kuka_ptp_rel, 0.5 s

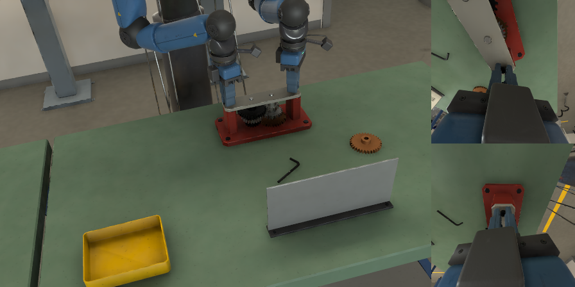R joints -26 -8 118 0 -110 121, 349 -86 117, 0 0 -100, -100 10 0, 12. L joints -20 0 110 0 -110 -121, 406 98 116, 0 0 -100, -63 78 0, 12. Torso joints 845. Base. Camera 1275 -585 807, -70 34 -63, 50 86 -10

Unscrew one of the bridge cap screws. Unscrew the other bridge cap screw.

R: PTP_REL {A1 -0.27, A2 0.14, A3 -0.09, A4 -0.35, A5 -0.21, A6 -55.80}
R: GRIP(6.5)
L: PTP_REL {A1 0.15, A2 0.10, A3 -0.07, A4 0.09, A5 -0.24, A6 55.75}
L: GRIP(6.8)
